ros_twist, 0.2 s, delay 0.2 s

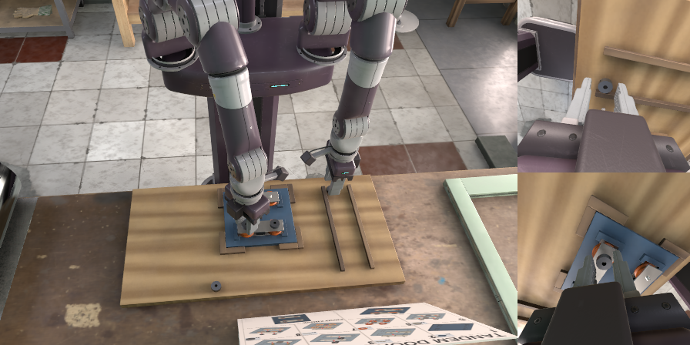R 439 -32 67, 0 0 -100, -78 -63 0, 28. L 327 200 48, -1 0 -100, 100 2 -1, 36. Base. Camera 938 -75 899, -61 8 -79, 10 100 3

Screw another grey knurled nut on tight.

right_twist: {linear: {x: 0.000, y: -0.002, z: 0.000}, angular: {x: 0.02, y: 0.00, z: 2.19}}
right_gripper: {position: 0.028}
left_twist: {linear: {x: 0.000, y: 0.000, z: 0.000}, angular: {x: 0.00, y: 0.00, z: 0.00}}
left_gripper: {position: 0.036}
cmd_vel: {linear: {x: 0.000, y: 0.000}, angular: {z: 0.00}}
